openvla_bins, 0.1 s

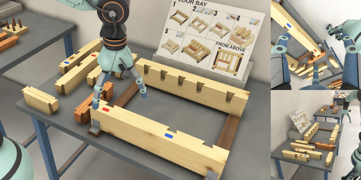R -56 1 781, -3 78 63, -99 -12 10, 142, tips 0 -82 147, 71 41 147, -71 41 147. Base. Camera 823, 3 -78 -62

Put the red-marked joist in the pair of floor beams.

128 128 128 128 128 128 255 128 129 128 127 128 128 129 128 128 128 128 128
